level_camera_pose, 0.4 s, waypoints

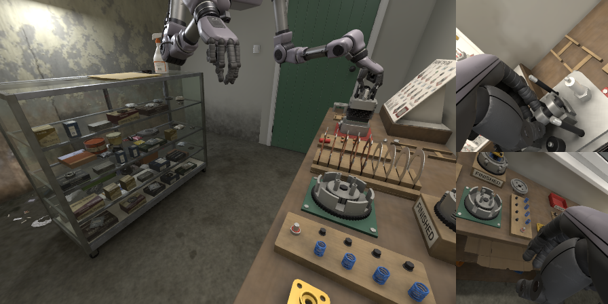R -6 56 533, 0 100 0, 55 0 -83, 24, tips 15 27 124, 22 66 126, 5 66 125, -11 41 66, -27 38 60. L 620 141 879, 10 99 8, -82 4 56, 10, tips 15 -34 123, 22 -61 125, 5 -59 124, -12 -43 56, -28 -40 51. Base. Camera 1143, 0 46 89, 100 -1 0
R498514383500600500555500417024t500500500i500500500m500500500r500500500l500500500 L655535470510599508418504556010t500500500i500500500m500500500r500500500l500500500 B500500500

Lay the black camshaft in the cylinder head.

R499514383500600500556500417025t500499500m500501499l500500499 L655536470510599508418504556000t504472488i499517493m500515493r500501500
